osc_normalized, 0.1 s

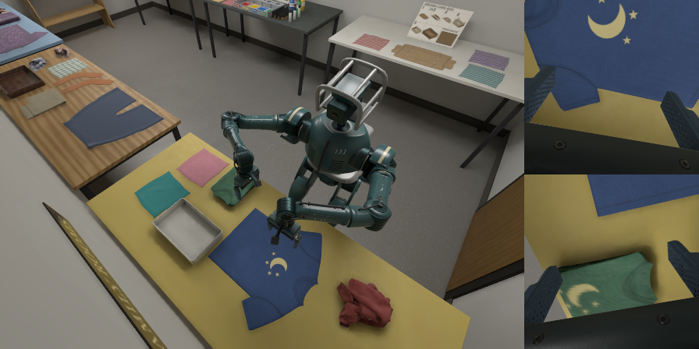R 432 -202 186, 0 1 -100, 100 -1 0, 110. L 529 65 214, 0 0 -100, 0 -100 0, 110. Base. Camera 891 274 1125, -47 -40 -78, -63 78 -2

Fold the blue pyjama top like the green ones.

[0.000, 0.000, 0.000, 0.000, 0.000, 0.000, -1.00, 0.000, 0.000, 0.000, 0.000, 0.000, 0.000, -1.00, 0.041, 0.051, -0.009]
